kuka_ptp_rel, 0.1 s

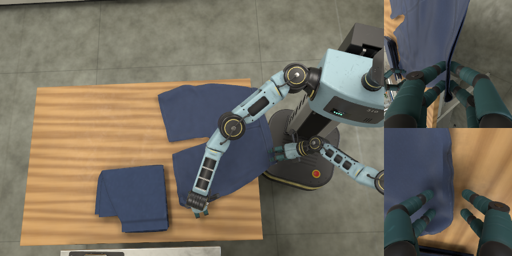R joints 76 43 -108 40 -77 67 142, 552 -459 819, -3 -2 -100, 82 57 -4, 43, tips 19 -30 131, 19 30 131, -19 30 131, -19 -30 131. L joints 78 -9 -129 105 9 -44 99, 259 -205 829, 24 -68 -69, -34 61 -72, 0, tips 19 7 131, 19 -8 133, -19 -9 132, -19 6 133. Torso joints 734. Base. Camera 688 -366 2420, -27 -13 -95, -29 95 -5

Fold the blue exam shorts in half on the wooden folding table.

R: PTP_REL {A1 -0.05, A2 -0.07, A3 0.00, A4 -0.03, A5 0.00, A6 -0.04, A7 0.04}
R: GRIP(36.1)
R: SET_thumb({thumb_x 0.0, thumb_y 5.1, thumb_z 0.0})
R: SET_index({index_x 0.0, index_y -6.1, index_z 0.1})
R: SET_middle({middle_x 0.0, middle_y -5.1, middle_z 0.1})
R: SET_ring({ring_x 0.0, ring_y 6.1, ring_z 0.1})
